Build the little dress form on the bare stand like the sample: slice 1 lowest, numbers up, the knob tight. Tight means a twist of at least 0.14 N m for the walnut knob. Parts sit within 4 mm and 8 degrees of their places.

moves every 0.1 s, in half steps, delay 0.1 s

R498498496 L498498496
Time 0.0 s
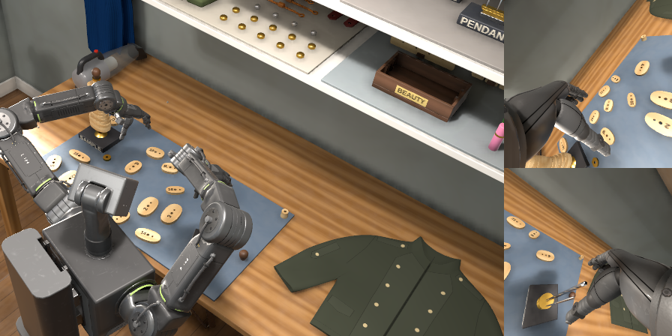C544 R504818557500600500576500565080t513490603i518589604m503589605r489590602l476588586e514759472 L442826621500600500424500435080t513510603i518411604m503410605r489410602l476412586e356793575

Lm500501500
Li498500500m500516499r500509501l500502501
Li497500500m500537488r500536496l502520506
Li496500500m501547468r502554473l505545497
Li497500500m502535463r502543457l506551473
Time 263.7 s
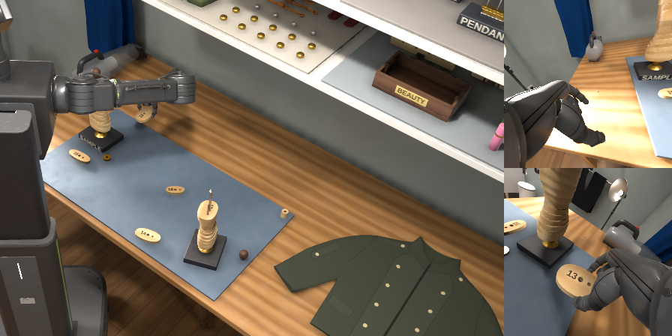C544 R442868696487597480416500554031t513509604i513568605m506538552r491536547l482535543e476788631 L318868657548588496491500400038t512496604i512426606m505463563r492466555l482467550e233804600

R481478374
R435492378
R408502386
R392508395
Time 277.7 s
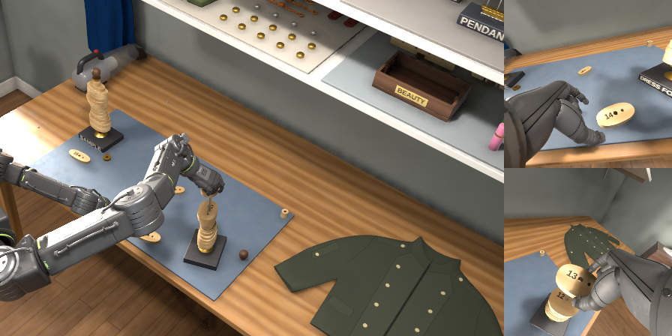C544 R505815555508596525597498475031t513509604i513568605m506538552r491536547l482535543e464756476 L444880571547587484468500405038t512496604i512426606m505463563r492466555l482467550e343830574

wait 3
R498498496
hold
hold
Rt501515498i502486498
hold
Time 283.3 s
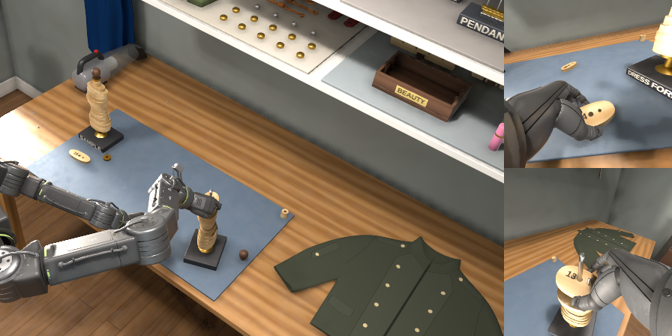C544 R504835554515584552597498476031t514509604i512568605m506538552r491536547l482535543e470770468 L457890568547586483467500406026t513487605i513431606m505463563r492466555l482467550e356832565

R499516498t501505500i501494500 Lt500485497i501514498m500500497r500500498l500500498
R499508498t501499500i501500500e501518502 Lt501477494i502522495
Rt501499500i500501500 Lt501477494m500500497r500500497l501500498
Rt501498500i500501500 Lt501476494i502523495m500500497l501499498
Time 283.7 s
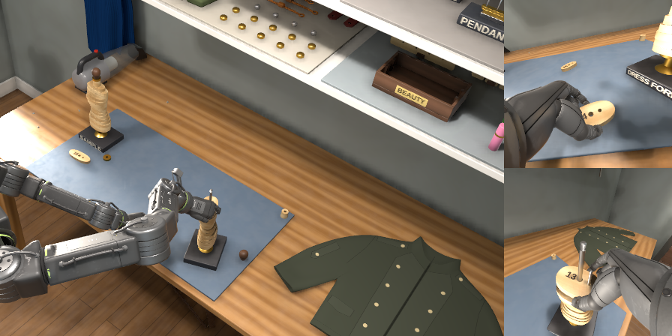C544 R504839554515584552597498476032t513508604i513569605m506538552r491536547l482535543e470772468 L457891568547586483467500406023t514485604i513434605m505463560r492466554l482467549e356833565

Rt501498500i500502500 Lr500500498
Rt500496500i500504500 Lm500500497r500500498l500500498
Rt499496500i500505500m500499504r500498502l500499503
Ri500504500m500498506r500499505 Lt501477494i502521495m500500497r499500498l500500498
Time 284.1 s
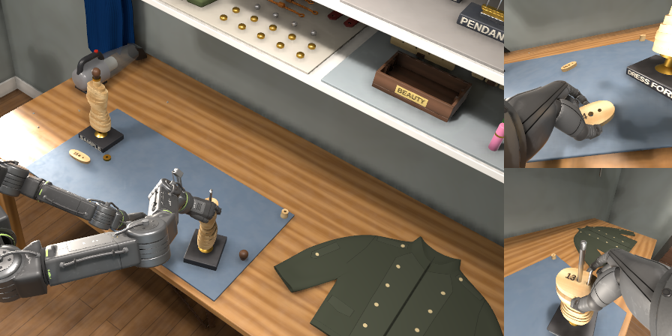C544 R504839554515584552597498476036t514506604i513572605m506538552r491536547l482535543e470773468 L457891568547586483467500406023t514484604i513434605m505463557r492466551l483466546e356832564

Rm500499506r500499504l501498503
Rm500500505l501499504 Lt501478495i502520496m500500498r500500498l500499498
Rm500501504r500500502
Lm500499499r500499498
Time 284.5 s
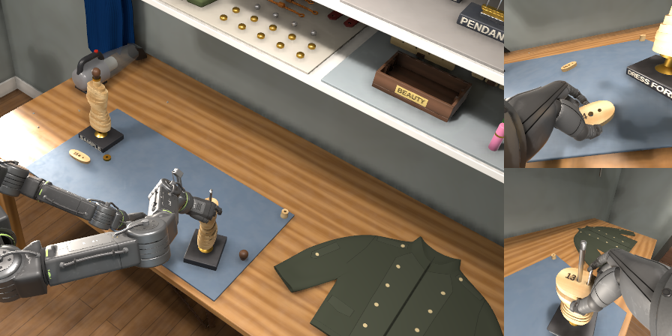C544 R504839554515584552597498476040t513503604i513575605m506536559r491534552l482533547e470773468 L457891568547586483467500406023t514484604i513434605m505463554r492466549l482466544e356832564

Rr500500502 Lt500479495m500499499l500499499
Rr500500502l500500501
Li501519496r500499499
Rr500500502
hold
R495494491 L497492499
R493488479 L497482499
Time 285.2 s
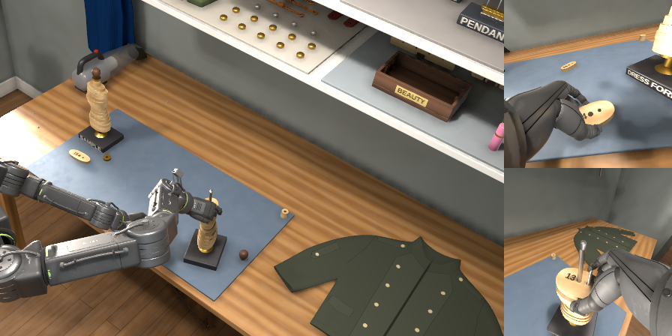C544 R504839554515584552597498476041t513502604i513575605m506537562r491534555l482533550e470773468 L457890568547586483466500406023t513484604i513433605m505462553r492465547l482465543e356832564

R490478457500498500500 L497464499500504500500t501482496i502517497r499499500e498486522
R490474435500496500500 L499450498501510502500t501489498i501511499
R498490410496488502500 L500444500502522504500t501491499i501508500
R509516392492478502500t500502500i500499500e522510383 L500448500504532507500i501509499
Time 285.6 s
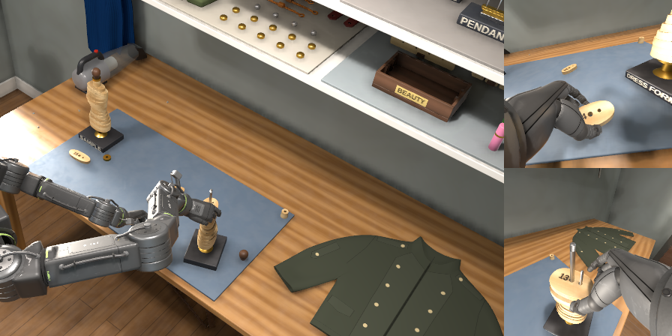C544 R504837550515584553597498476041t513503604i513575605m506537562r491534556l482533550e472771463 L457887568547587482465500406024t513484604i512433605m505462553r491464547l482465543e355831567

R524544386490468503500t500507500i500493500e517520377 L501452502505542509500t501489498i501512498
R532564387488462502500t500504500i500497500 L501458502505546509500
R537574393486458503500t500507500i501493500r500500499 L501460502505548509500t501486497i501513498
R538578399486454503500t500502500i500497500r501500500 L499460503505548509500t501484497i502515498
